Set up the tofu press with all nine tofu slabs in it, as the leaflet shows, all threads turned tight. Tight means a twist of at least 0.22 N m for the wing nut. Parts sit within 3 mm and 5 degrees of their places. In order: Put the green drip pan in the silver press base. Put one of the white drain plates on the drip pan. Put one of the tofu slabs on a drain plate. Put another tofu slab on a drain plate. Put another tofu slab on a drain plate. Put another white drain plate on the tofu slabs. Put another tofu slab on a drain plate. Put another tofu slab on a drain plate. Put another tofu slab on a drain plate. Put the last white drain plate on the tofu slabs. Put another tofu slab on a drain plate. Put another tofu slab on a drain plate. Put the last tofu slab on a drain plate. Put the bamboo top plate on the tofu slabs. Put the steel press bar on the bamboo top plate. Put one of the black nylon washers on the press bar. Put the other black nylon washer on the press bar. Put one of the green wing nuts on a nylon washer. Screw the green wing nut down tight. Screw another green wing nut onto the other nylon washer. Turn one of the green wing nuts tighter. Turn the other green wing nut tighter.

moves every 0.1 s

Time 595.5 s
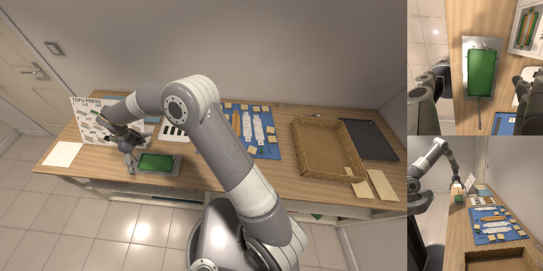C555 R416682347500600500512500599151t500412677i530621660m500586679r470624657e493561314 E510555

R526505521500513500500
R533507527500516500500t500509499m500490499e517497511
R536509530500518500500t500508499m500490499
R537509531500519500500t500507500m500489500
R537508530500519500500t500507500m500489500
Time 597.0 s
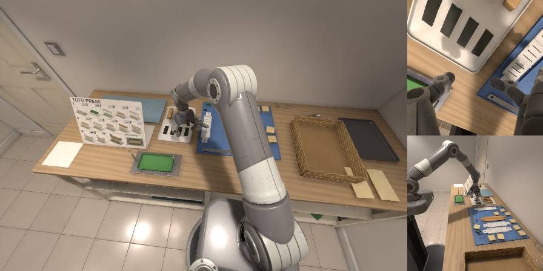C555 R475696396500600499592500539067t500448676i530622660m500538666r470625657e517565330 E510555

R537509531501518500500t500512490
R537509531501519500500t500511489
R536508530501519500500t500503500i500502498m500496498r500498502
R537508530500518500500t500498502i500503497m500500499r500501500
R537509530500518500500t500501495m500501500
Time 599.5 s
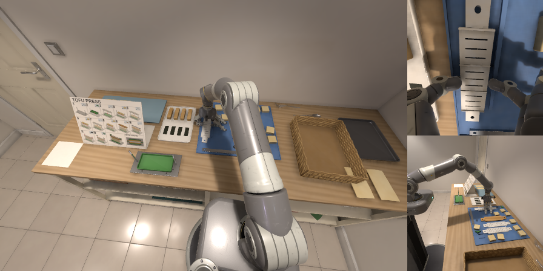C555 R506715421498600500599502487049t500463659i530623659m500535661r470623659e527586344 E510555

R500503500
R498502500
R497502500
R497502500
R497502500
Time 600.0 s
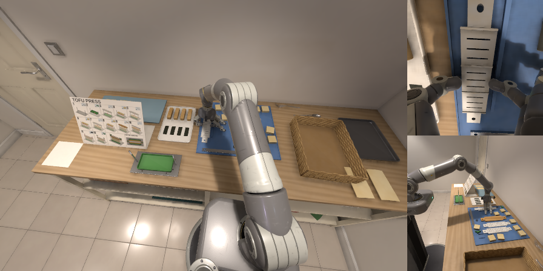C555 R504716421499600500599501487049t500463659i530623659m500535661r470623658e527587345 E510555

R497501500
R497501501
R497501501
R498501500
R499502500
R500503500t500503498i500502498m500495499r500501499
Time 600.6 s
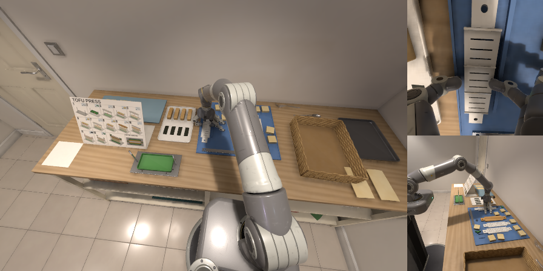C555 R503716421499600500599501487049t500463659i530623659m500536661r470623658e526588345 E510555

Rt500504498e504502501
Rm500495500
Rm500495501r500502498
Rt500506500m500496501
Rm500496500
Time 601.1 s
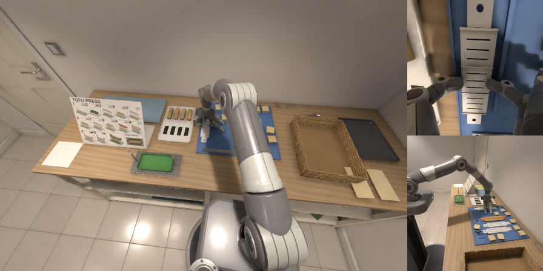C555 R503716421499600500599501487038t500467657i530622660m500528660r470622659e527588345 E510555

Rt500503500i500502498m500498499r500502498
Rt500505498i500499501m500493497r500499501
Rt500507497i500495504m500489496r500495504
Rt500508497i500492506m500489496r500492506
Ri500491507m500492497r500491507
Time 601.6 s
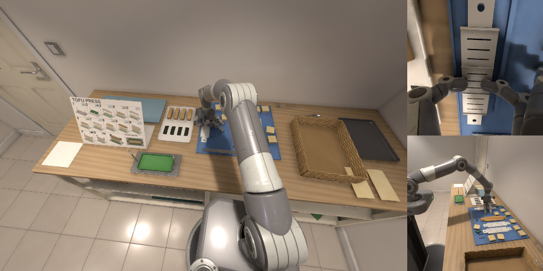C555 R503716421498600500599502487019t500476655i530617663m500518656r470617663e527588345 E510555

Rt500496502i500508493m500507504r500507493
Ri500510491m500510505r500510491
Ri500511490r500511490
Ri500504496r500505496
R501499499t500497500m500505501
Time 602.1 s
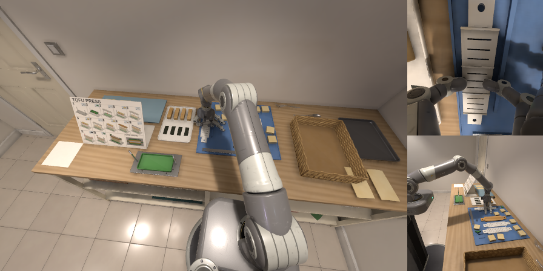C555 R503716421499600500599502487029t500472657i530626656m500524659r470626655e527588345 E510555

R500494494t500496500i500499501m500507501r500499501
R499489487t500496501m500507501
R498490473500500499500m500503501r500499501
R497496459
R496500454m500499500
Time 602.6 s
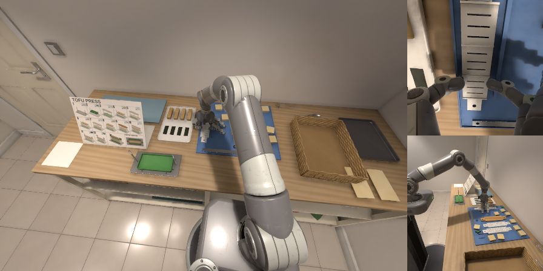C555 R502713410499600500599501487039t500468658i530625657m500531661r470625657e526577340 E510555

R497501455500499499500
R498504465
R499508476499500499500
R500510488
R500510496
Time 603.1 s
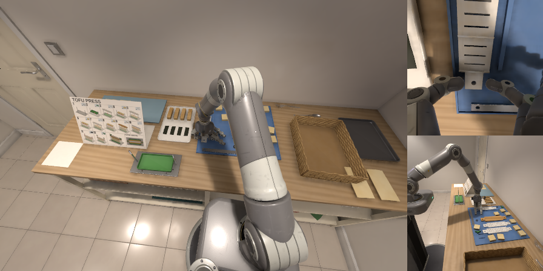C555 R501716393500600501599500488039t500468658i530625657m500530660r470625657e523569335 E510555

R500506500
hold
hold
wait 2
R500501500t500508501m500491500
Rt500512501m500488500
